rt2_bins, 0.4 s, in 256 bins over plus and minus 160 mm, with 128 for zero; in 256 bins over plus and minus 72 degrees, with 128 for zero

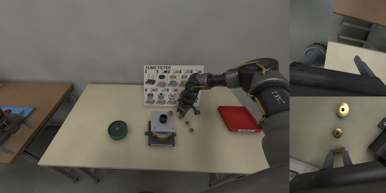R 532 -382 871, 0 0 -100, -46 89 0, 25. L 501 470 1012, 0 0 -100, 96 -28 0, 110. Base. Camera 130 -19 1518, 70 -17 -69, -24 -97 0

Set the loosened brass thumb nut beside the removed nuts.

0 128 128 124 128 128 128 168 128 128 128 128 128 128 0 128 128 128
